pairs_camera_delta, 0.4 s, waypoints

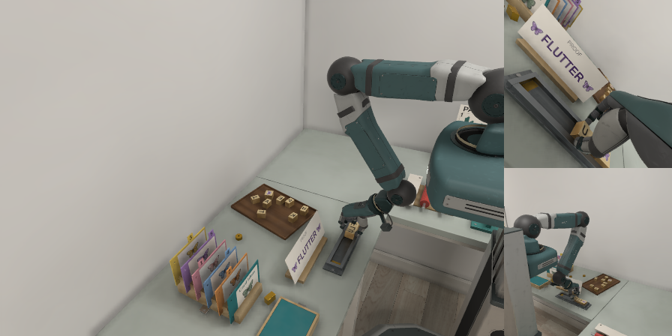R 323 205 1140, 6 77 64, -86 -29 43, 14, tips 15 27 124, 15 67 125, 7 45 62. Camera 847, -6 -84 -54

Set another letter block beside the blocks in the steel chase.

position x=+1 y=+0 z=+6 rotation rx=-1.8 ry=+1.7 rz=-2.4 grip=-13 thumb thumb_x=+0 thumb_y=+10 thumb_z=-3 index index_x=+2 index_y=-12 index_z=-3 middle middle_x=+0 middle_y=+0 middle_z=+0
